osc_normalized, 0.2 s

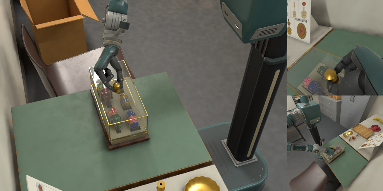R 502 13 142, -22 69 -68, 96 29 -2, 4, tips 15 34 124, 16 60 124, 6 45 63, -10 43 56, -22 42 51. Base. Camera 695 889 1079, -21 -64 -74, -95 31 0

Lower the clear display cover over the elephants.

[0.015, -0.010, -0.024, 0.011, 0.021, 0.001, 1.00, 0.000, 0.000, 0.000, 0.000, 0.000, 0.000, 0.000, 0.000, 0.000, 0.000, 0.000, 0.000, 0.000, 0.000, 0.000, 0.000, 0.000, 0.000]
